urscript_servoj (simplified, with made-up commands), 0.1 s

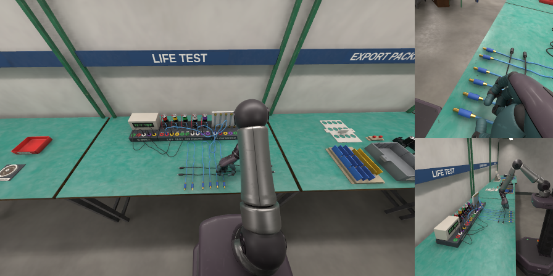R joints -2 54 -17 100 -132 -73 55, 391 36 44, -45 1 -89, 3 100 0, 11, tips 18 28 107, 18 65 108, 6 44 74, -10 40 66, -21 39 60. Torso joints 701. Base. Camera 22 151 785, 67 -2 -74, -3 -100 0
servoj([-0.0434, 0.9361, -0.2946, 1.7439, -2.2979, -1.2661, 0.9592])
rq_move(225)
set_thumb([0.018, 0.028, 0.107])
set_index([0.018, 0.065, 0.108])
set_middle([0.006, 0.044, 0.074])
set_ring([-0.010, 0.040, 0.066])
set_little([-0.021, 0.039, 0.060])
set_torso([0.701])
set_base([0.000, 0.000, 0.0000])

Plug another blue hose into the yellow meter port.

servoj([-0.0414, 0.9408, -0.2901, 1.7780, -2.2882, -1.2380, 0.9303])
set_thumb([0.018, 0.029, 0.107])
set_little([-0.021, 0.039, 0.059])
set_base([0.000, 0.000, -0.0002])
